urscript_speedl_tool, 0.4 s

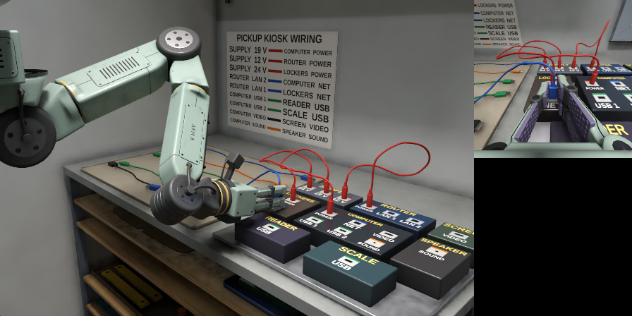R 74 327 846, 72 22 66, 67 0 -74, 14. Base. Camera 1207, 0 28 96, 100 1 0

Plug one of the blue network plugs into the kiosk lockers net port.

speedl(in_tool([-0.003, 0.000, 0.001, 0.00, 0.00, 0.00]), a=5)
rq_move(202)
set_base([0.000, 0.000, 0.000])
